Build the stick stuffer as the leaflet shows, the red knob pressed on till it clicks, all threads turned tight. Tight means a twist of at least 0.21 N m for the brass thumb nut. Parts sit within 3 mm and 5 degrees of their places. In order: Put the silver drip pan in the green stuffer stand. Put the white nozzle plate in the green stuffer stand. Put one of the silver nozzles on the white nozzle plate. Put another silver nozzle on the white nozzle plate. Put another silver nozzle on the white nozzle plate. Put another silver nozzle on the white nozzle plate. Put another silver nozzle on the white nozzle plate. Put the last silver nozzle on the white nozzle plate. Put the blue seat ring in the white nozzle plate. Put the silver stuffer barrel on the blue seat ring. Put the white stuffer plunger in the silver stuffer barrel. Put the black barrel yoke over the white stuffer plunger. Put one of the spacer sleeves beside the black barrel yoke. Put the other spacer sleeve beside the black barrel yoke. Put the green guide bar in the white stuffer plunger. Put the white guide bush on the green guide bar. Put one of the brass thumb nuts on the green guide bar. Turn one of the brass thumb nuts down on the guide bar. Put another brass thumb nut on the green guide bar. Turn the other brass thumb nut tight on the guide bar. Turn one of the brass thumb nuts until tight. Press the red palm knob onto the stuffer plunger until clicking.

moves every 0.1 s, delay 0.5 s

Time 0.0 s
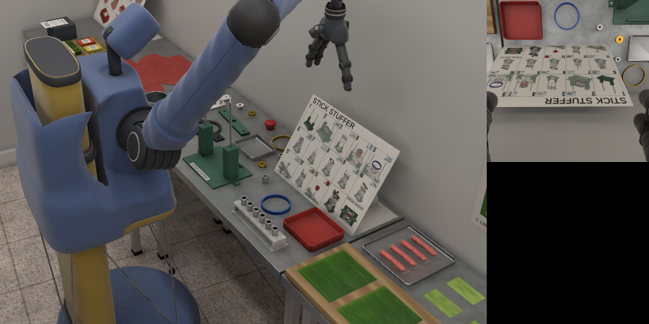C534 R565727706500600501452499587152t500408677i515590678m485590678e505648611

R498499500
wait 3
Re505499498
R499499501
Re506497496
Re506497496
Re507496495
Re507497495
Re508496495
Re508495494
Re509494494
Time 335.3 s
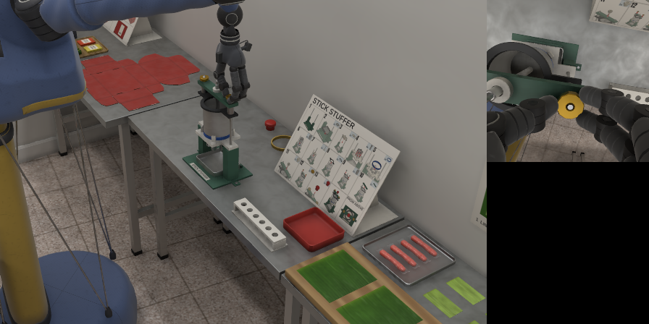C534 R490754720500600501555500416021t500478676i515522677m485521678e489627621

R499499500500549499500
R499499500500549500500e499506494
R499499500500549500500
R499499499500549500500e499507495
R499499499500549500500
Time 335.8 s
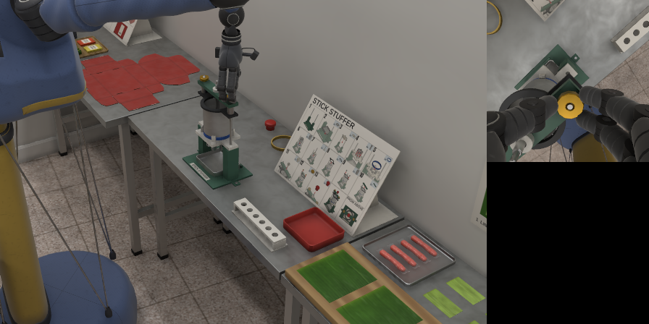C534 R490754720499600501466501406021t500478676i515522677m485520678e490629620

R498499499500548500500e499506494
R498499499500548500500
R498499500500547500500e499505495
R498499500500547500500
R497499500500547500500
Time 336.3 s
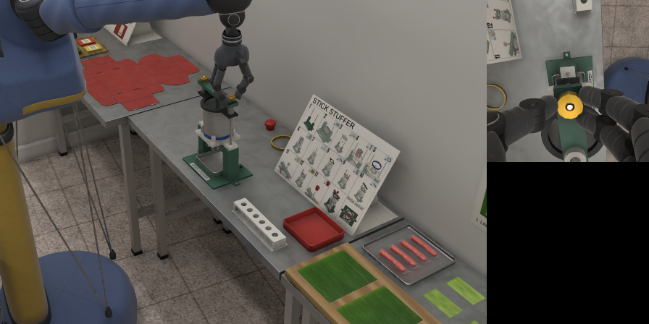C534 R491754720499600502405500470021t500478676i515521677m485520678e489631618

R497499500500547500500e499505496
R497499500500546500500
R497499500500546500500e500505499
R497499500500547500500
R497499500500547500500e500504499
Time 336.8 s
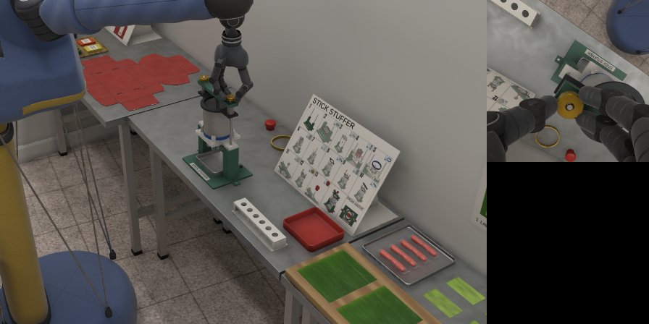C534 R491754719500600503417499556020t500477676i515521677m485520678e489633616

R497499501500547500500
R497499501500547500500e500503498
R497499501500547500500
R497499501500547500500
R497499501500546500500e501505499
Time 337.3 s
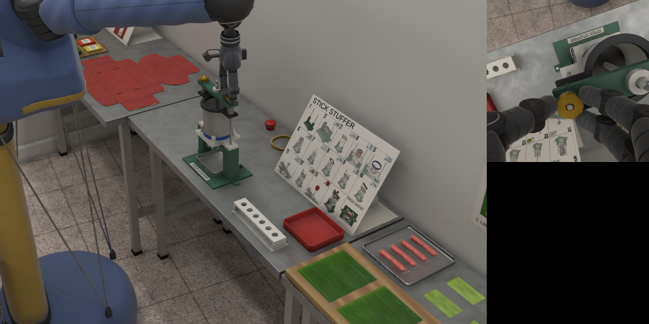C534 R490754719501600502490498600020t500478676i515521677m485520678e489635615

R497499502500546500500
R497499502500533500500e500502498
R498499501501514500500
hold
hold
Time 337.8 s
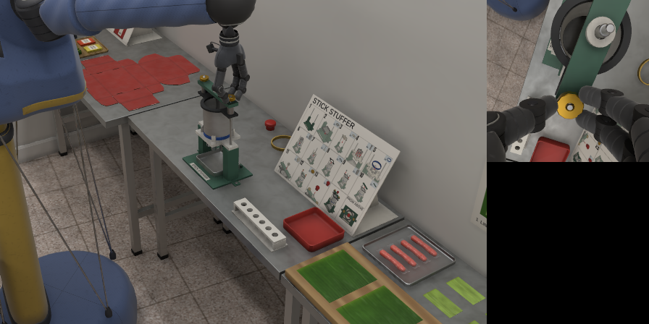C534 R490754719502600501571498570020t500478676i515521677m485520678e490637616

R498499501500499500500t500508497i500495498m500493497
R498499501499496500500t500502500i500499500m500498500
R498498501500485501500t500499500i500501500m500501500
R499497501500472501500t500497500i500502500m500502500
R500498501500462501500t500496500i500503500m500503500e499500497
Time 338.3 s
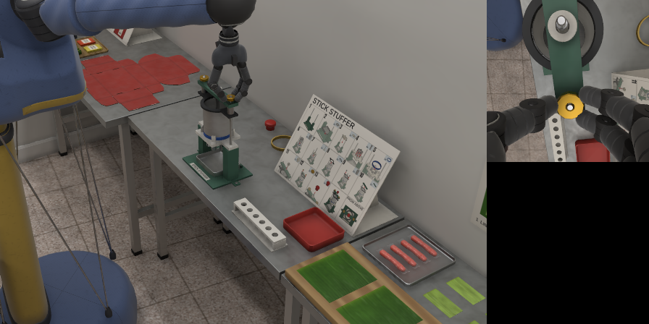C534 R490754719502600501592498539020t500478676i515521677m485520678e490637616

R499498501500455500500t500495500i500505500m500507500
R499498501500453500500t500495500m500507500e498497498
R499499500500453500500t500497500m500505500
R499498500500453500500m500501500e498498498
R499498500500452500500
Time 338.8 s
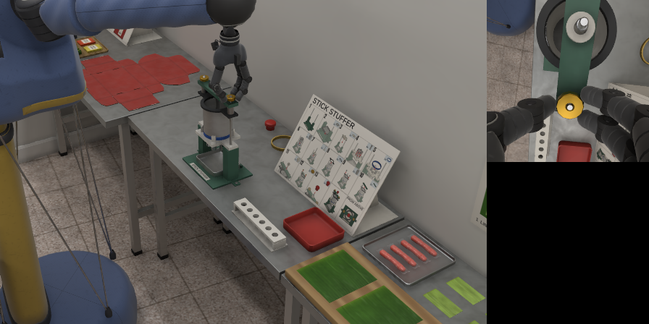C534 R490753719501600501577499564026t500475677i515524677m485523678e490637616

R499498501500452500500e499498499
R499499501500453500500i500501501
R499499501500453499500
R499499500500453499500e498497499
R499498501500452500500
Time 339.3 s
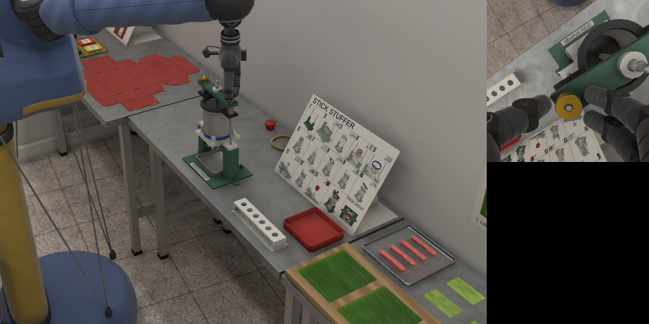C534 R490753719500600501500499600036t500470677i515528678m485529678e490635616

R499498501499452500500
R499499501500453499500e499498500
R499499501500453500500
R498498501500453500500
R498499501500453500500e499500499
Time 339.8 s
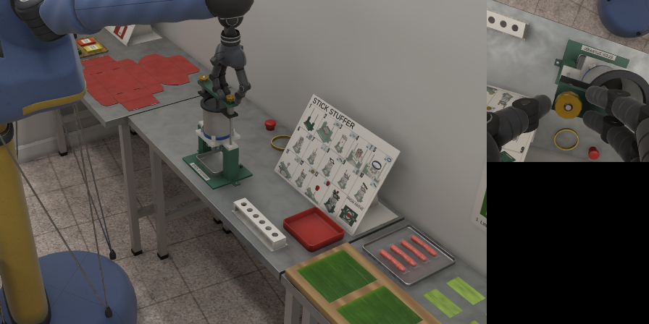C534 R490753719500600502422499562036t500470677i515529678m485529678e490633617

R498499501500452500500
R498498501500452499500e499498499
R499498501500453499500
R499498501500453500500e499498499
R498499501500453500500
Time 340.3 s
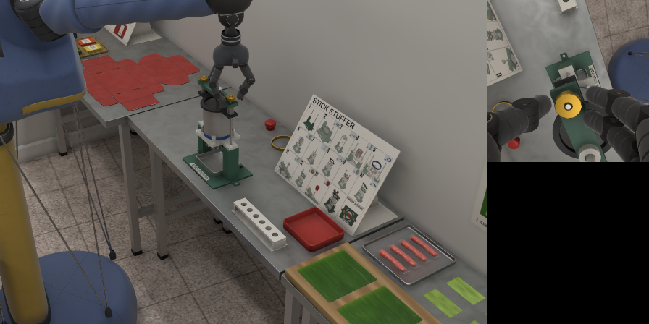C534 R490753720500600501403500478036t500470677i515529678m485529678e489632617

R498498501500453500500e498497497
R498499500500452500500
R498498500500452500500
R498498500500453500500e499499500
R498499501500453500500
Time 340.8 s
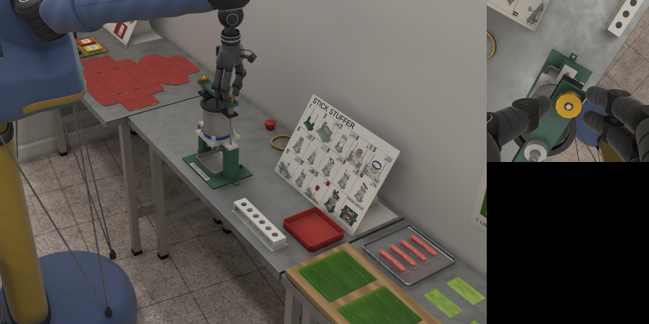C534 R490753720500600501457501410036t500470677i515529678m485529678e489629618

R498499501500453500500e499497499
R498499500500453500500
R498498500500452499500e498497498
R498499500500452500500
R499499500500454500500
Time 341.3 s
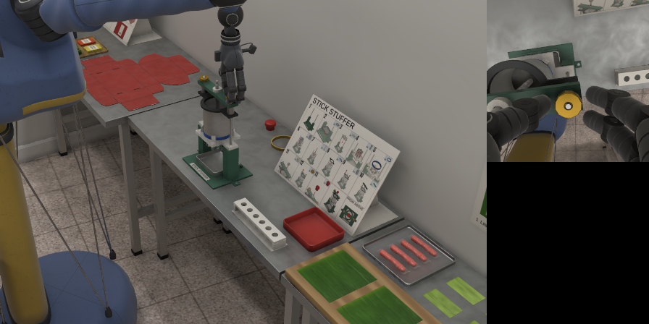C534 R490753720500600501543501410036t500470677i515529678m485529678e489628619

R499499500500469500500e499501498
R498499501500488500500
hold
R498499500500500500500
hold
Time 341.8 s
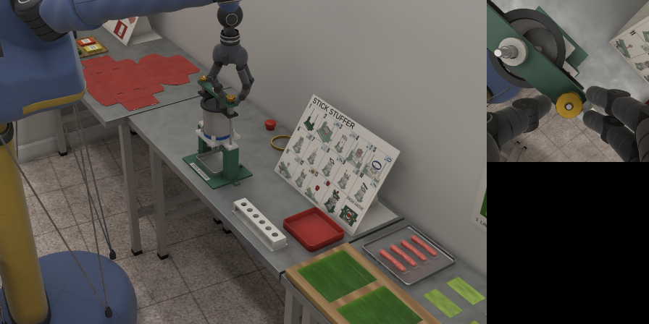C534 R490753720500600501597500478036t500470677i515529678m485529678e488625620

Rt500503500i500496500m500497500
Rt500505500i500494500m500494500
Rt500505500i500494500
Rt500505500i500494500m500494500
Rt500505500i500494500m500494500
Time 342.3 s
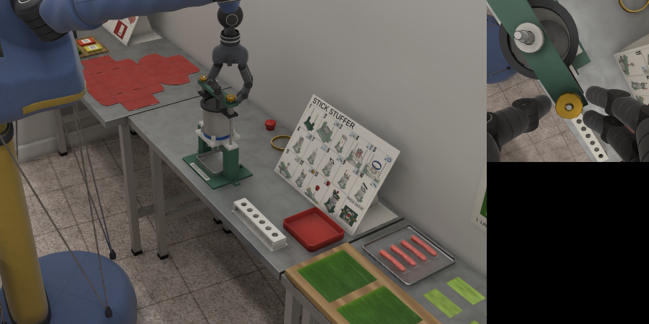C534 R490754720500600501600500497036t500470677i515529678m485529678e488625620

R499498501t500500499i500494500m500494500
Rt500501499i500498499m500499499
Rt500507498i500495498m500496498
Rt500513496i500492497m500493497
Rt500516495i500489496m500490497
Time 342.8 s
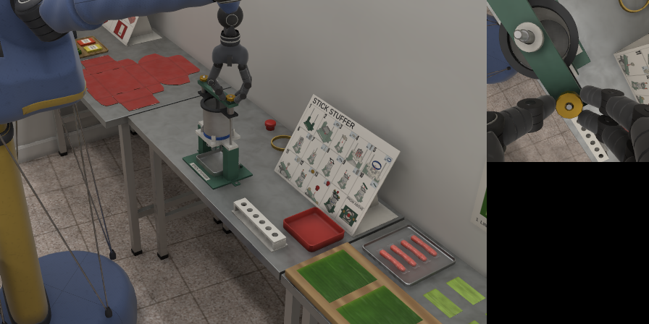C534 R490754720500600502600500497024t500475677i515522679m485522678e488625619

R498498501500501500500
R499498501500511500500i500489496
R499498501500525499500m500490496e500503499
R499498501500537499500
R499498501500545500500e500504497
R499498501500547500500
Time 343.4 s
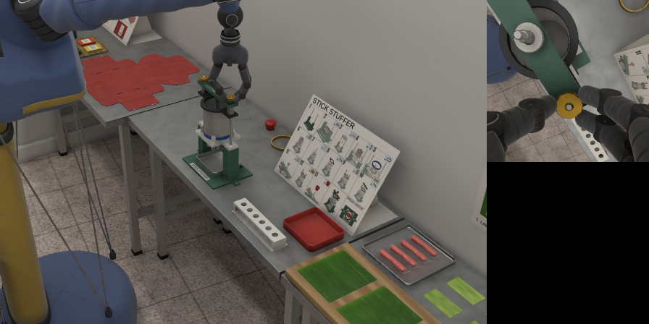C534 R490754720500600501600500496021t500477677i515521678m485520678e488625620

R499498501500547500500
R499498501500548500500e500506496
R499498500500548500500
R499498500500548499500e500505498
R499498500500548499500
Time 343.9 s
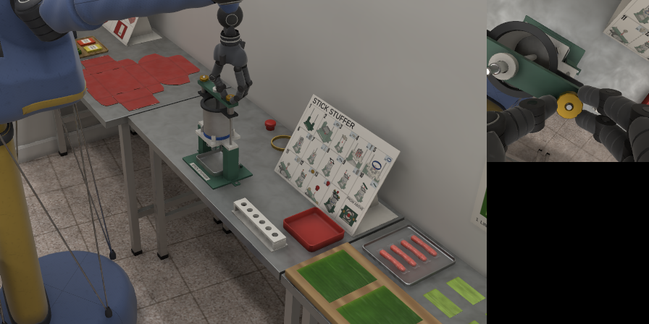C534 R490754720500600501580500440020t500477677i515520678m485520678e489626620

R499498500500548500500e500505497
R499498500500547500500
R499498500500547500500e500506498
R499498500500548500500
R498498500500548500500e499503497
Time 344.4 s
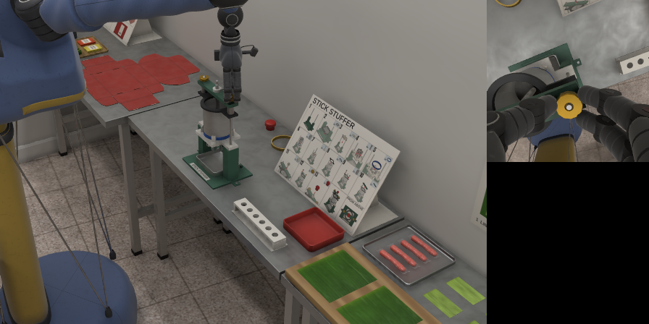C534 R490754720501600501503501400020t500477677i515520678m485520678e489628619

R498498500500548500500
R498498500500547500500
R498498500500547500500e500506497
R498498500500548500500
R498498500500548500500e500505499
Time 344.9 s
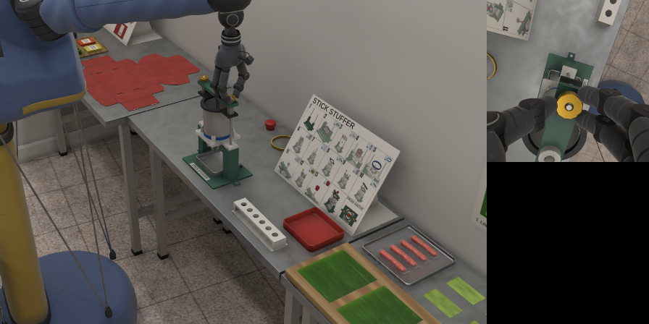C534 R490754720500600501424501435020t500477677i515520678m485520678e489631618

R498498500500548500500
R498498500500547500500e499503498
R498498500500547500500
R497498501500548500500
R497498501500548500500e500505496
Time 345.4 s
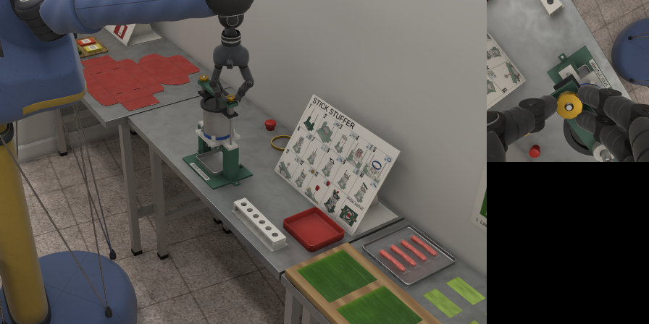C534 R490754720500600502402500519020t500477677i515520678m485520678e490632617

R498498501500548500500
R498498501500547500500
R498498501500547500500e500505497
R498498501500548500500
R498498501500548500500e499503496
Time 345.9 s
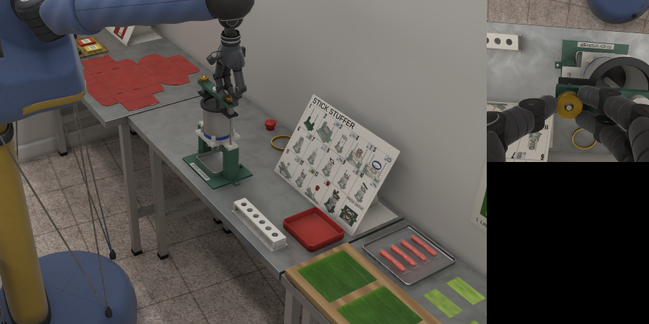C534 R490754719501600501454499589020t500477677i515520678m485520678e490634617

R498498501500548500500
R498498501500548500500e499504497
R498499501500547499500
R498498501500535499500
R498498501500516500500
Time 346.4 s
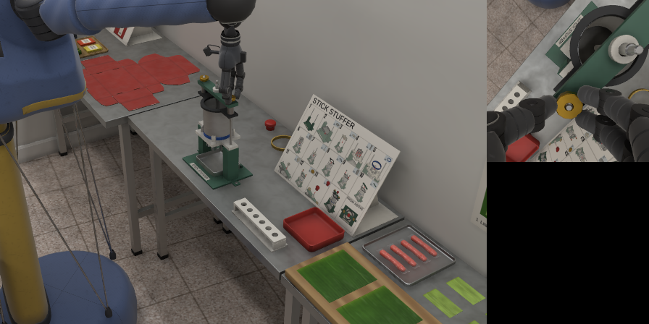C534 R490754719500600501540499591020t500477677i515520678m485520678e490636617

hold
hold
R499498501500499500500t500510497i500492498m500493498
R499498501500496500500t500503499i500498499m500498499
R498498501500485500500t500499500i500501500m500501500
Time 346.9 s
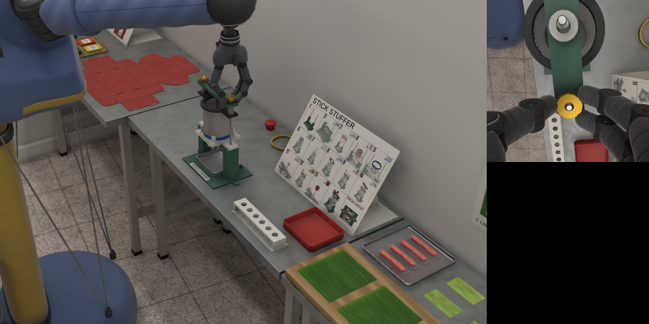C534 R490754719501600501592499538020t500477677i515520678m485520678e491637616

R498498501500473500500t500498500i500502500m500502500e499499497
R499498501500463500500t500497500i500503500m500503500
R499498500500456500500t500496500i500505500m500505500e498497497
R499498500500453500500t500494500i500507500m500507500
R499498500500452500500t500496500e498498497
